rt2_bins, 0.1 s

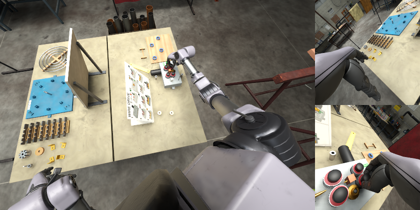R 576 -519 101, -1 0 -100, 100 8 -1, 21, tips 14 28 125, 22 63 126, 5 65 125, -12 43 56, -28 40 51. L 380 394 288, 0 0 -100, -78 -63 0, 96, tips 15 12 123, 26 -105 124, 5 -106 125, -16 -106 122, -40 -102 103. Base. Camera 199 -34 842, 24 -21 -95, -66 -75 0

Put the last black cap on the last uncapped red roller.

0 127 128 126 128 128 128 239 128 128 128 128 128 128 128 128 128 128 128 128 128 128 128 128 128 128 128 128 128 0 128 128 128 128 128 128 128 128 128 128 128 128 128 128 128 128 128 128
